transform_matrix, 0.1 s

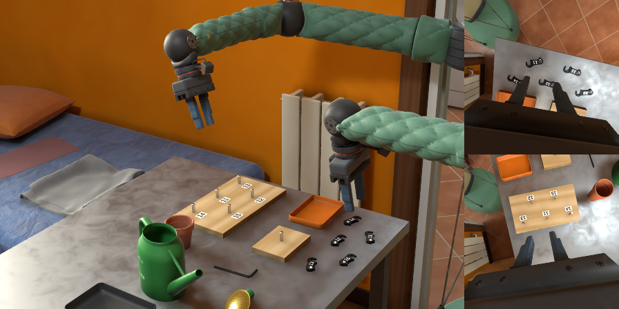R 899 -248 202, -13 39 -91, 84 53 11, 32. L 672 144 111, -15 6 -99, 83 55 -9, 48. Camera 1500 1529 961, -32 -85 -41, -93 37 -3
right matrix: -0.521 0.843 -0.132 0.899 0.753 0.527 0.394 -0.248 0.402 0.105 -0.910 0.202; gripper: 0.032
left matrix: -0.536 0.832 -0.146 0.672 0.834 0.549 0.064 0.144 0.134 -0.087 -0.987 0.111; gripper: 0.048

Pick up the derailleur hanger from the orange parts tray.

right matrix: -0.376 0.920 -0.111 0.910 0.801 0.383 0.459 -0.239 0.465 0.084 -0.881 0.193
left matrix: -0.767 0.621 -0.164 0.667 0.624 0.780 0.036 0.124 0.150 -0.075 -0.986 0.092
